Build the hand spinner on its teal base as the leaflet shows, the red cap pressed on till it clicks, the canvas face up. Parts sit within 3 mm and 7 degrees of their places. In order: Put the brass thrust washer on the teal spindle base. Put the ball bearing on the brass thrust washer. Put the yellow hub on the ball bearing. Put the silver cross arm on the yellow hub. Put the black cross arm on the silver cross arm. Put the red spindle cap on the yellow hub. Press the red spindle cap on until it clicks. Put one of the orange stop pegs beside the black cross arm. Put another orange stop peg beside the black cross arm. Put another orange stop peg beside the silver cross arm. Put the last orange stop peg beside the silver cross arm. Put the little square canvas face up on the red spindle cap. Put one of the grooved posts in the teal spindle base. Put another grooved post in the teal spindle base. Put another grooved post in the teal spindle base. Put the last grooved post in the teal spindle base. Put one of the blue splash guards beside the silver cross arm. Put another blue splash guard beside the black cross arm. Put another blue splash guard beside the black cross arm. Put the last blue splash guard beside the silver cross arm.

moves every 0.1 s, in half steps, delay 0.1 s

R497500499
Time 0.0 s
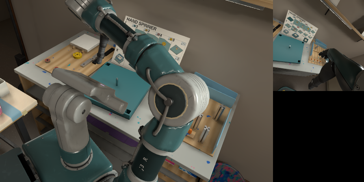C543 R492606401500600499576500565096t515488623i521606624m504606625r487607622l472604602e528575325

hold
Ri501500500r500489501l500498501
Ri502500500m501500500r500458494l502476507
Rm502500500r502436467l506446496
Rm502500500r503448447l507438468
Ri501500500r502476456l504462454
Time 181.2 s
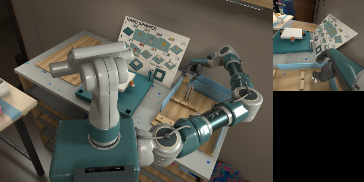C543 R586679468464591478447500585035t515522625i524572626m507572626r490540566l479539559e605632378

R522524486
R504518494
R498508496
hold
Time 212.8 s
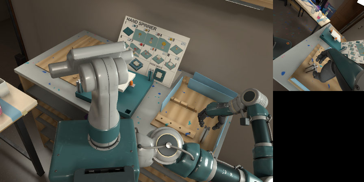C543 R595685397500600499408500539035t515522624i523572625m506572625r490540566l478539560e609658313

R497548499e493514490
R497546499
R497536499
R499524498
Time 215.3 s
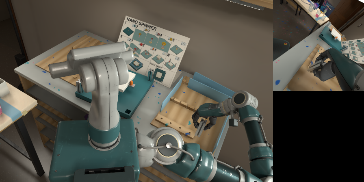C543 R589689399500600499409500542019t515528624i524562625m506562625r490540560l479540555e609658314

R402468536e517478549
R402474536501502502500
R401478537t501514496r499501499l500501498
R399480538
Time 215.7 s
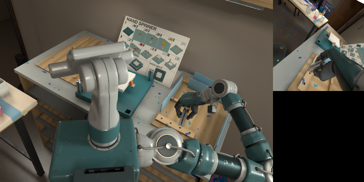C543 R566682407500600499410500543019t515528624i524562625m506562625r491541557l479541553e613653324

R399484538
R399486538r500501499
R399490538
R399492538
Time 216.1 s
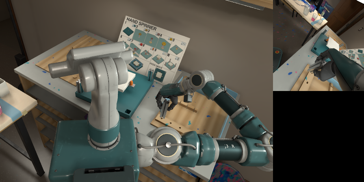C543 R546679415500600499410500543019t515528624i524562625m506562625r490542556l478542551e615642340

R398496536
R398500536e472440600
R399506538
R407514537
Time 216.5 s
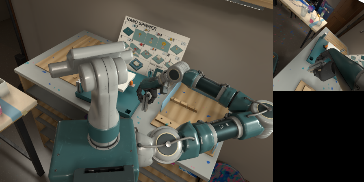C543 R525679423500600498410501543019t515528624i524562625m506562625r490542556l478542551e612630362

R417528530
R440532522503502501500
R467530510
R490522502
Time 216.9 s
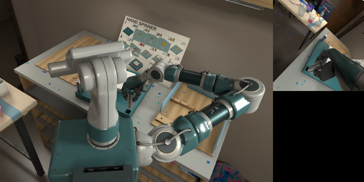C543 R510684429500600499410501543019t515528624i524562625m506562625r490542556l478542551e603622380

hold
R499502498
hold
hold
R497500499
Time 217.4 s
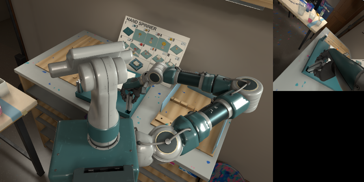C543 R509687429499600499410500543019t515528624i524562625m506562625r490542556l478542551e602622381

R497504499
R497506499
R497508499502498499500
R497510499
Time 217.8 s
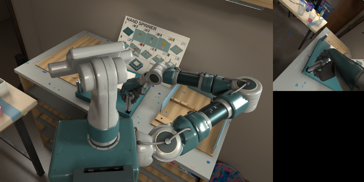C543 R509688429499600499410500543019t515528624i524562625m506562625r490542556l478542551e602623382

R497510497
R497510497501500502500
R497508497
R497508499
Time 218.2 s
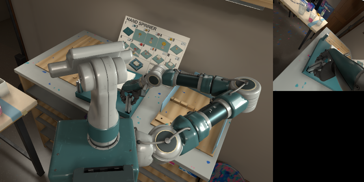C543 R509690429499600500409499543019t515528624i524562625m506562625r490542556l478542551e602623382

R497508499
R497508497t500514496m500493497r500501499
R497506497
R497506497
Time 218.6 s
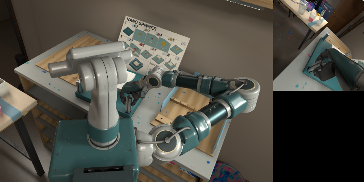C543 R509692430499600500409499542019t515528624i524562625m506562625r490542556l478542551e602624383

R499510498e500498500
R499512498
R497498499
R499498498
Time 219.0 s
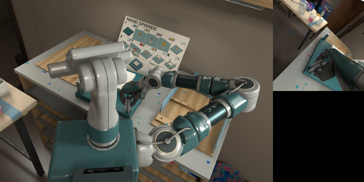C543 R508692429498600500409498543019t515528624i524562625m506562624r490543556l478542551e601623383

hold
hold
hold
hold
R499490498
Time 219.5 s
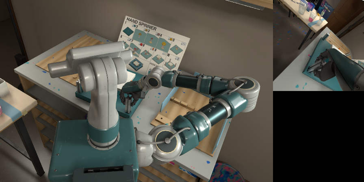C543 R508692429499600500409499542019t515528624i524562625m506562625r490543556l478542551e601623383

R499480498
R497472499
R497474497
R498484496
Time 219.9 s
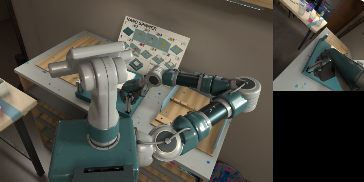C543 R509690430499600500410499543019t515528624i524562625m506562625r490543556l478542551e602623382

hold
hold
hold
R497500499
R497504499
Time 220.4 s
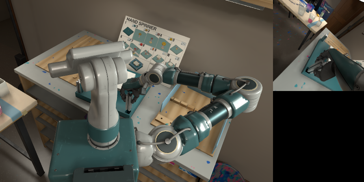C543 R509687429499600500409499543019t515528624i524562625m506562625r490543556l478542551e602622382

R497508499498500501500
R498510496499502503500
R498510496499502503500
R498510496
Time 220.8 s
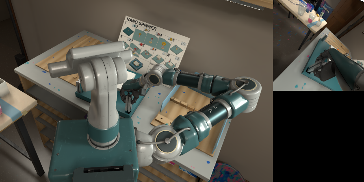C543 R509689430498600499410498543019t515528624i524562625m506562625r490543556l478542551e602623382

R499510498
R497510499501502502500
R497508497
R498506496
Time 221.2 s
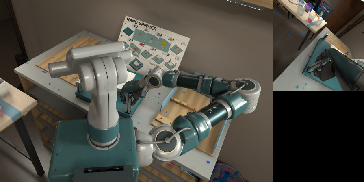C543 R509691430497600499410497544019t515528624i524562625m506562625r490543556l478542551e602624382

R498506496t502515496m500494498
R498508496
R497510497
R497510499
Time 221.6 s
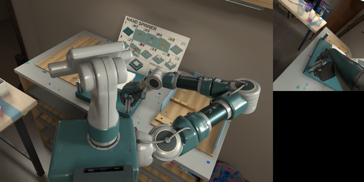C543 R509693429496600499410497544019t515528624i524562625m507562625r490543556l478542551e602625382

R499510498
R498510496
R498510496
R497510497
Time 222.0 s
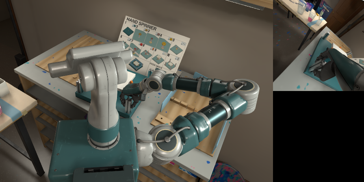C543 R509696429496600499410497544019t515528624i524562625m507562625r490543556l478542551e602626383

R497510499
R497510499
R499508498
R498508496
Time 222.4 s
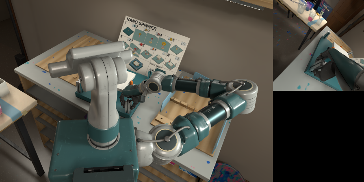C543 R508698430496600499410497544019t515528624i524562625m507562625r490543556l478542551e601626383

R497506497
R497502497
hold
hold
Rt501507499i499496499m500497499
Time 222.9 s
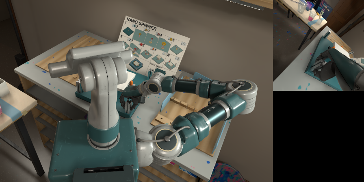C543 R508699429496600499410497544019t515528624i524562625m507562625r490543556l478542551e601627384

Rt499500500i500499500m500499500
Rt500499500i500501500m500501500
Rt500499500i500502500m500502500
Rt500499500i500503500m500503500
Rt500498500i500503500m500503500
Rt500495500i500507500m500506500r500499504l500499503
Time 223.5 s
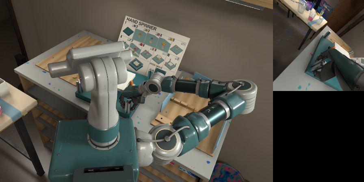C543 R508699429496600499410497544024t515526624i524565626m507565625r490543556l478542551e601627384

Rr500499503
Rt500498500r500498507l501498506
Rt500501500r500499504
Rt500501500l500500503
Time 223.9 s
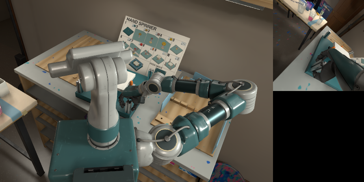C543 R508699429496600499410497544034t515522624i524571625m507570625r490541560l478540554e601627384

R499498498r500500502l500500502
R499490498r500500502l500500502
R497478499r500500502
R497458497r500500502
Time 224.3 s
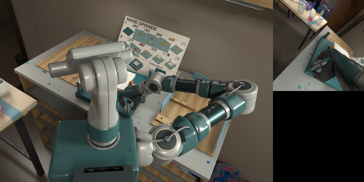C543 R509698430496600499410497544033t515523624i524571625m507570625r490541564l478539558e602627383

R497436497l500500501
R505426502
R520430511e510486478
R545444524499502498500e517490469
